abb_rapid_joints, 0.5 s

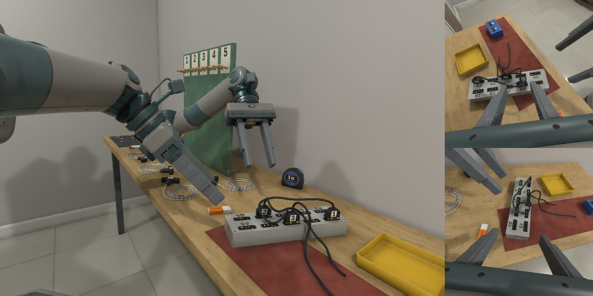R joints 85 17 -93 111 -137 75 -103, 656 74 127, 61 27 -74, 40 -91 0, 92. L joints 55 31 -28 84 75 -89 146, 750 190 154, 27 -59 -76, -91 -40 -1, 50. Torso joints 604. Camera 761 -369 321, -18 95 -24, 98 19 3
T_ROB_R: MoveAbsJ [85.1,17.0,-93.2,111.3,-137.1,75.5,-103.0], vmax, fine, tool0;
T_ROB_R: g_MoveTo 91.8;
T_ROB_L: MoveAbsJ [55.4,30.6,-28.1,84.4,74.8,-89.3,145.7], vmax, fine, tool0;
T_ROB_L: g_MoveTo 49.9;
Set_torso [603.8];

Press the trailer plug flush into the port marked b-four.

Stop;
